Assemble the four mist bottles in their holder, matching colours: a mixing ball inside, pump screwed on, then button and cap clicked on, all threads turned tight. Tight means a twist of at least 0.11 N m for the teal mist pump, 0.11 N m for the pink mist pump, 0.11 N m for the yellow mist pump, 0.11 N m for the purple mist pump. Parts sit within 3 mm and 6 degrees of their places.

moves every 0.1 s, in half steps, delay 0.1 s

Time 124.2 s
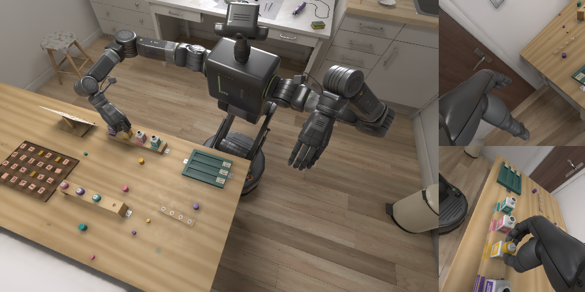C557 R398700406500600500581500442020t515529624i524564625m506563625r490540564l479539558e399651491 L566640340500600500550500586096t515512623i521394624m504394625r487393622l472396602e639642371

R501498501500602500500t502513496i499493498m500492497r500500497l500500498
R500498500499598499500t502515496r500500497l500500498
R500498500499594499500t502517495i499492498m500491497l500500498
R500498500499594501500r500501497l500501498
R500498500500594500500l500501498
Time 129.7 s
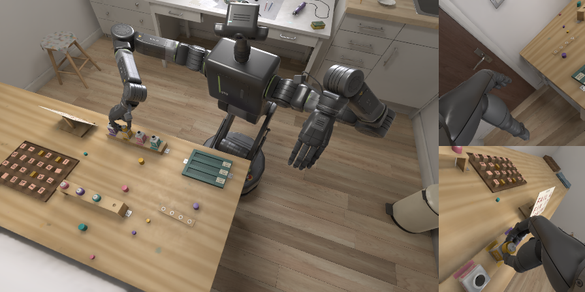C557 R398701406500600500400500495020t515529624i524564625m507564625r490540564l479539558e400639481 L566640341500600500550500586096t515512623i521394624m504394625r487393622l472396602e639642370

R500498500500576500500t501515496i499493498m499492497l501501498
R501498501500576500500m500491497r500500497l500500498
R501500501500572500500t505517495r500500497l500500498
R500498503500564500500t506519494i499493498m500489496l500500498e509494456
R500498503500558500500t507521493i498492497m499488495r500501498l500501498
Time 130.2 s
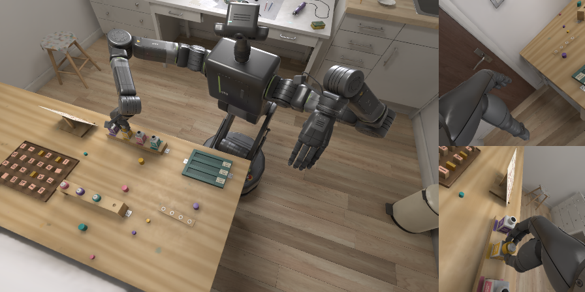C557 R398701406500600500417500555020t512529624i524563625m506564625r490540560l479540554e401637465 L566640340500600500550500586096t515512623i521394624m504394625r487393622l472396602e639642370

R500498503500552500500t508522493i498491498l500501498e508492471
R500498503500546500500e508490476
R500498503500542500500t510521493r499501499l500501499e511482479
R500498503500538500500
R501498501500534500500
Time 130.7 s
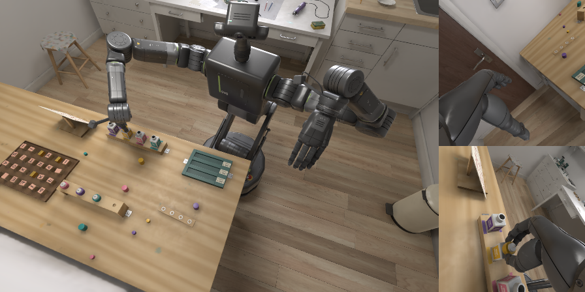C557 R398701406500600500453500588018t511530624i524562625m506563625r490541557l479541551e403634458 L566640340500600500550500586096t515512623i521394624m504394625r487393622l472396602e639642371

R500498503500526500500t511521493i498492497r500502499
R500498503499514499500
R503498503499506499500
Rt513522492m500487494
hold
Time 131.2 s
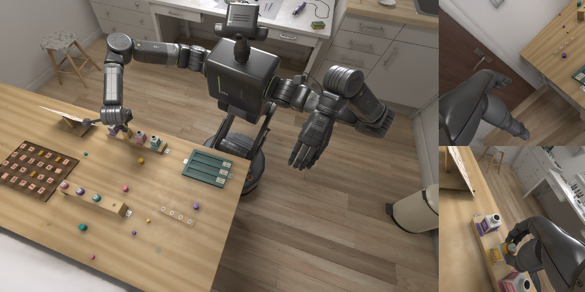C557 R398701405500600500469500595018t511530624i524562625m506564625r490543556l478542551e404635456 L566640340500600500550500586096t515512623i521394624m504394625r487393622l472396602e639642370

Rt510517495i498494498m500490496
Rt503506499i499498499m499497499
R500496503t500499500i500501500m499500500e503492500
R500494503t500499500i500501500m499501500
R501490501t501499500i500502500m500502500
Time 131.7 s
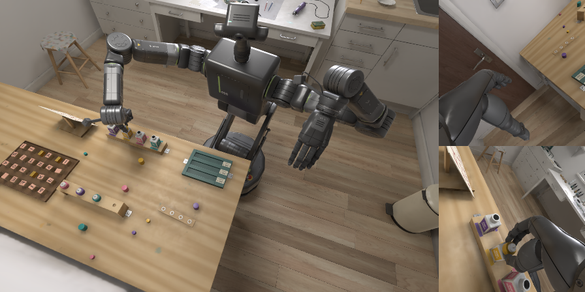C557 R398701406500600500469500595020t510529624i524563625m506564626r490543556l478542551e404634456 L566640340500600500550500586096t515512623i521394624m504394625r487393622l472396602e639642370

R501470501t501498500i500502500m500503500
R499446499500498500500t502495500i500506500m500506500r500499501l500499501e513464502
R496426487499488501500t503489500i500511500m500510499r500499502l500499504e521448497
R497420467499474501500t503490500i500511500m500509499r500498506l500499503
R494446432500448500500r500499504l501499506
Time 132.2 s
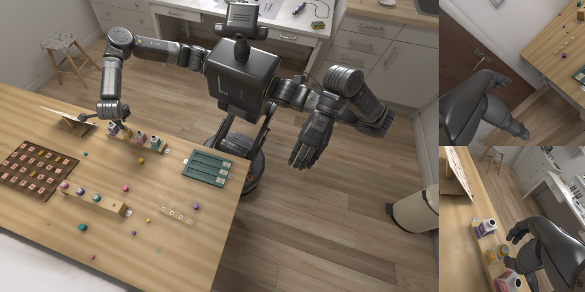C557 R398693405500600500468500595030t511524624i524568625m506570626r490542557l478541552e406628456 L566640340500600500550500586096t515512623i521394624m504394625r487393622l472396602e639642370

R490478398500424500500t502498500m501502500l501499504
R485502378501408501500r500500502l501499504e528496436
R484510373501404501500l500500502e523506443
R485512375499404501500r500500502e516514455
R485516375499402501500r500500502l500500501
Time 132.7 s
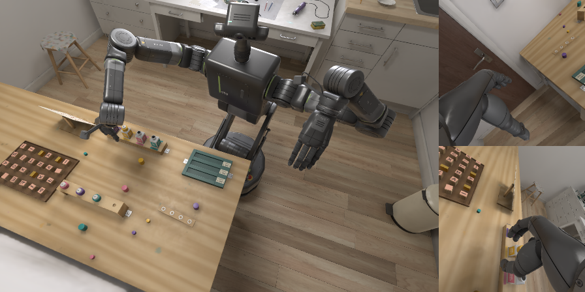C557 R395685383500600500423500564046t515516624i524577625m507577625r490541562l479539558e413624443 L566640340500600500550500586096t515512623i521394624m504394625r487393622l472396602e639642371

R485514375497402500500r500500502
R485514378499404501500r500500502
R484514376497404500500e507534466
R485516378497404500500e511540459
R485522381497408500500
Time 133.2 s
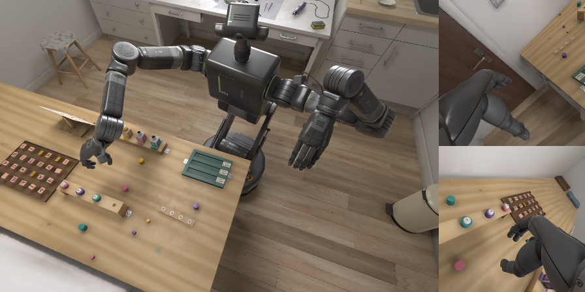C557 R391689349500600501402501479046t515516624i524577625m507577625r490541565l478539560e415631433 L566640340500600500550500586096t515512623i521394624m504394625r487393622l472396602e639642371

R486528390496414501500
R488536419496436501500
R489538450496460501500
R497528479
R499512496497494500500
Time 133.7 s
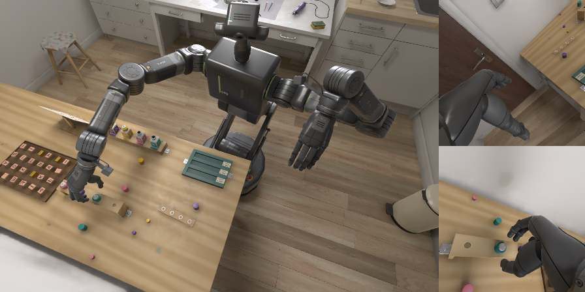C557 R388696325500600501433501426046t515516624i524577625m507577625r490541566l478539560e420645421 L566641340500600500550500586096t515512623i521394624m504394625r487393622l472396602e639642371

hold
hold
hold
R499514501t500505500i499496500m500496500
R497528503
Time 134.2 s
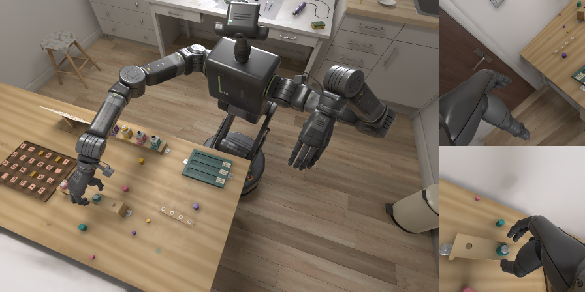C557 R388698324500600500435500424046t515516624i524577625m507577625r490541566l478539560e421647421 L567640340500600500550500586096t515512623i521394624m504394625r487393622l472396602e639642371

R498534504i500496500m500496500
R498526504t500503500i500497500m500496500
R500514503t500503500i500497500m500496500
R500504503t500503500i500497500m500496500
Rt500503500i500497500m500496500
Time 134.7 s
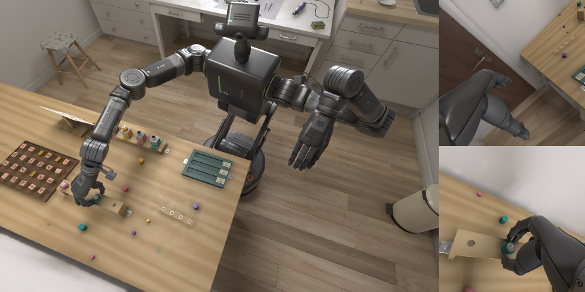C557 R388705324500600500435500424034t515522624i524572625m507571625r490541566l478539560e420650421 L566640340500600500550500586096t515512623i521394624m504394625r487393622l472396602e639642371

Rt500503500i500497500m500496500
Rt500503500i500497500m500496500
R500494503t500504500i500497500m500496500
R500472503i500497500m500496500
R500448503t500504500i500497500m500496500
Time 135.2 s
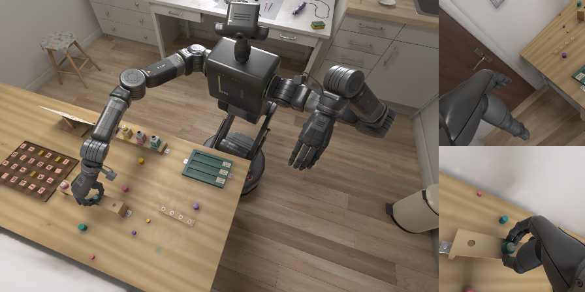C557 R388705324500600500435500424026t515526624i524567625m507565625r490541566l478539560e420650421 L567640340500600500550500586096t515512623i521394624m504394625r487393622l472396602e639642371

R500426503t500499500i500497500m499500500e509462498
R501418504t500501500i500501500m500499500
R504410507500496500500t501508498i499498499m500496498l500500499
R506410516500486500500t501516496i499495499m500493497r500500497l501500497
R521430540500462500500t501518495i499493498m499492497
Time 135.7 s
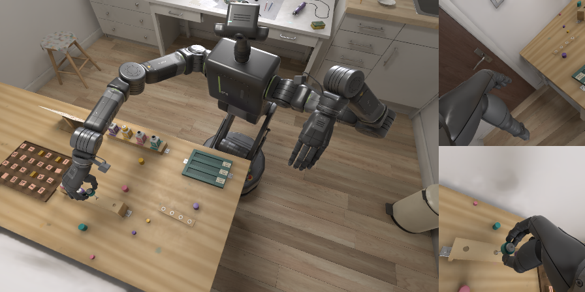C557 R388690325500600500435500424023t515527624i524566625m506563625r490541566l478539560e421642421 L567641340500600500550500586096t515512623i521394624m504394625r487393622l472396602e639642371

R539456565500440500500i499492498m499492497r500500497l501501497
R549476585500422500500t501517495i499491498m500491497r500500497l501500498e428494605
R556486593500412500500t501518494i499491497m500490496l500500498e438512598
R561492596501406499500r500500497l500500498e450526587
R564494596500404497500l500500498e462528574
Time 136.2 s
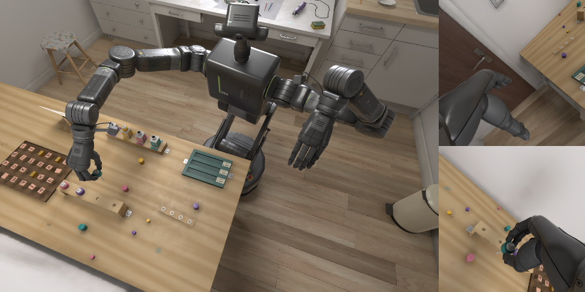C557 R396677338499600500474500403019t515529624i524565625m506562625r490541561l479540556e408638441 L566640341500600500550500586096t515512623i521394624m504394625r487393622l472396602e639642370

R561494596500404497500r500501497l500501498
R561496596501404499500
R563498597501404499500
R563496597501404499500r499501498l500501498
R561496596501404499500e494510517
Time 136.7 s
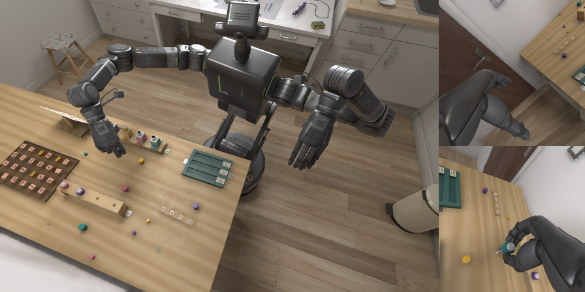C557 R412676361499600500553500415019t515530624i524565625m506562625r490541558l479541553e401645456 L566640341500600500550500586096t515512623i521394624m504394625r487393622l472396602e639642371

R563498597501404499500
R561502596503406497500
R559508593504408499500
R548518575503426500500
R533530551501450499500e497514503
